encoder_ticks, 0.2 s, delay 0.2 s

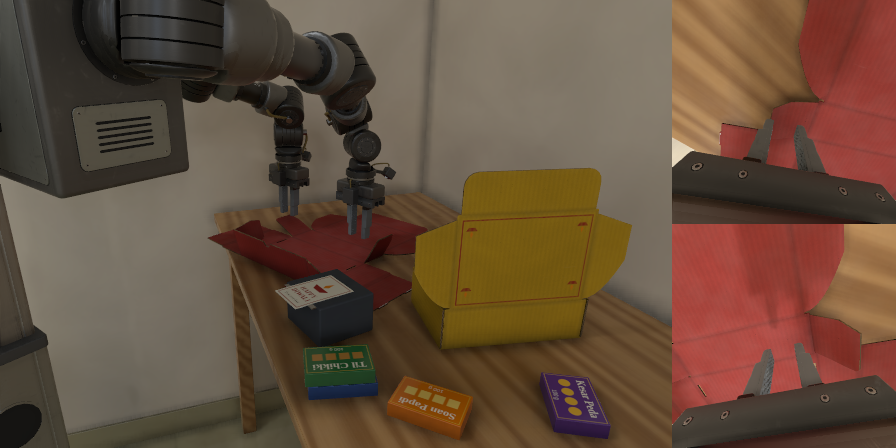R joints 83 -6 -128 38 -60 24 -33, 641 -99 59, -2 1 -100, -9 -100 0, 30. L joints 81 -6 -132 28 -61 31 -50, 661 147 58, -2 1 -100, -9 -100 -1, 30. Torso joints 791. Base. Camera -267 -739 475, 74 58 -34, 62 -79 0
2993,1978,596,2477,1361,2326,1677,30,2975,1982,543,2369,1356,2401,1480,30,791,0,0,2048

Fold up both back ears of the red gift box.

2999,2038,658,2594,1384,2213,1711,0,2982,2026,627,2447,1359,2313,1486,0,791,0,0,2048
